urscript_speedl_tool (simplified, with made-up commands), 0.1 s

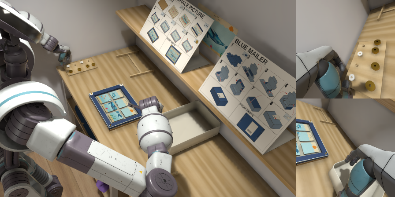R 88 1207 1118, -1 100 0, 41 0 91, 110, tips 22 -7 153, 34 123 155, 9 123 155. L -495 1297 1715, 0 100 -1, -25 -1 -97, 17, tips 24 -32 134, 25 -85 135, 9 -54 92. Base. Camera 1342, 4 68 73, 100 -5 0

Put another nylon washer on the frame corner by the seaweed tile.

right: speedl(in_tool([0.000, 0.000, 0.000, 0.00, 0.00, 0.00]), a=5)
right: rq_move(20)
right: set_thumb([0.000, 0.000, 0.000])
right: set_index([0.000, 0.000, 0.000])
right: set_middle([0.000, 0.000, 0.000])
left: speedl(in_tool([0.000, 0.000, 0.000, 0.03, 0.00, 0.00]), a=5)
left: rq_move(219)
left: set_thumb([0.000, 0.000, 0.000])
left: set_index([0.000, 0.000, 0.000])
left: set_middle([0.000, 0.000, 0.000])
set_base([0.000, 0.000, 0.00])
